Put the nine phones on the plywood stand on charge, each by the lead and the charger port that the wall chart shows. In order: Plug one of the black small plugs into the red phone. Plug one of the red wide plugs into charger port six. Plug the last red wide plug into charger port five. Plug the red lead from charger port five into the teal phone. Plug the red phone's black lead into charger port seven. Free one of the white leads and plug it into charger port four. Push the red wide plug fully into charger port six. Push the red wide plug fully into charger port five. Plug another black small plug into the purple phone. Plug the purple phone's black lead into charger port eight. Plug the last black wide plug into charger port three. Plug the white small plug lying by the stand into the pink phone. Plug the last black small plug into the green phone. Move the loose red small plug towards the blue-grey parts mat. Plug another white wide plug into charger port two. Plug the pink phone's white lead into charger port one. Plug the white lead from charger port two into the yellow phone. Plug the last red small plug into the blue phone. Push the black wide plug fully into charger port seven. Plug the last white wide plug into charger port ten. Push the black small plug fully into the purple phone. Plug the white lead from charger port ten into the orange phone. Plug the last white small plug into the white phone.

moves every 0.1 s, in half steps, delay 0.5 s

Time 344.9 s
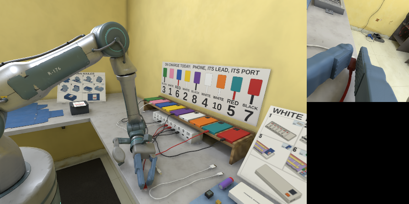C516 R491599344521531407404486474010e456489387

R498498500
R489502518
R478506537500504500500
R472512549500508500500
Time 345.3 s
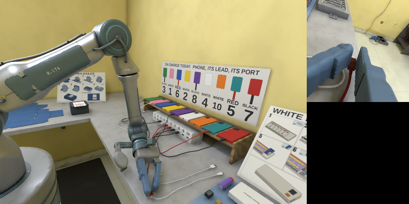C516 R495599339524532408405486471010e458488382

R474516547500508500500
R478518535500506500500
R485514521
R494508510
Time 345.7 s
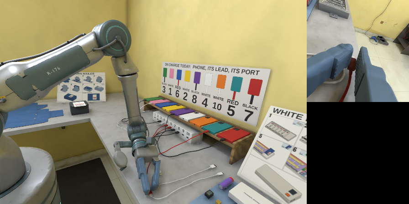C516 R494600342524532408405486471010e458488384

hold
hold
hold
R498498498502500500508
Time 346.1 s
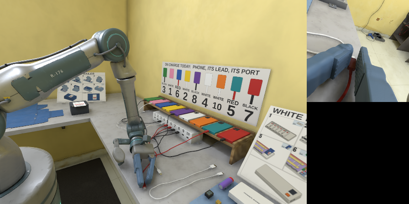C516 R489603351519531407404486475010e455492391

R496498498
hold
R498494498500500498510
R498478498
R498462498500500500510
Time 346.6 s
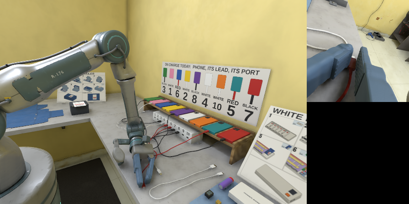C516 R488604351519531407404486475010e455494392

R498448498
R498442498
R498430498
R498418498
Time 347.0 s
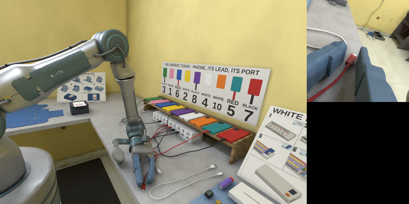C516 R488604351519532407404487475020e455493392

R498412498
R498412498
R500414498
R500420498
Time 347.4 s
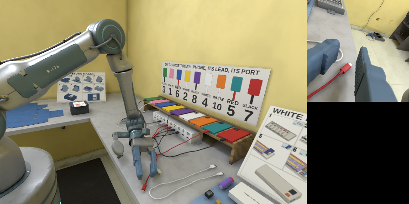C516 R488595351520532407404487475030e451485389

R498448498
R498478498
hold
hold
